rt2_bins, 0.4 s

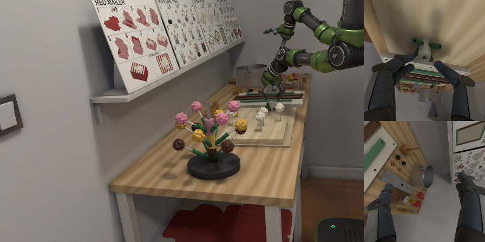R 458 -507 308, 68 -52 -52, 41 -31 86, 126, tips 0 -75 146, 12 74 147, -12 74 147. L 427 -165 85, 8 -45 -89, 98 18 -1, 40, tips 0 29 146, 12 -28 147, -12 -28 146. Base. Camera 191 1496 507, 38 -88 -29, -92 -36 -12

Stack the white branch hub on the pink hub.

0 128 128 128 128 128 128 0 128 128 128 128 128 128 128 128 128 128 126 110 128 127 126 191 128 125 128 128 131 128 128 131 128 128 128 128
